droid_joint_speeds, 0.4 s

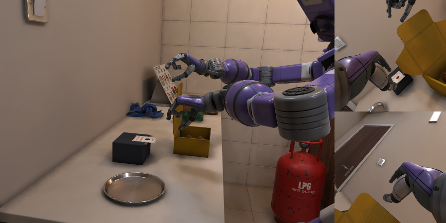R joints 105 27 -74 88 31 -5 45, 647 109 304, 49 69 -53, 31 44 85, 25, tips 15 19 124, 15 74 126, 6 43 74, -10 40 66. L joints 82 72 -66 129 8 -57 77, 557 247 154, 52 1 -85, -85 2 -52, 24, tips 15 -20 125, 15 -74 126, 6 -43 74, -10 -40 66. Torso joints 388. Base. Camera 176 1079 399, 43 -87 -22, -89 -45 5

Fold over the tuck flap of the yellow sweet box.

[0.00, 0.00, 0.01, 0.01, 0.00, -0.01, 0.00, 0.75, 0.000, 0.000, 0.000, 0.000, 0.000, 0.000, 0.000, 0.000, 0.000, 0.000, 0.000, 0.000, -0.04, -0.42, 0.10, -0.38, -0.46, -0.24, 0.18, 0.75, 0.000, 0.000, 0.000, 0.000, 0.000, 0.000, 0.000, 0.000, 0.000, 0.000, 0.000, 0.000, 0.000, 0.000, 0.000, 0.000]
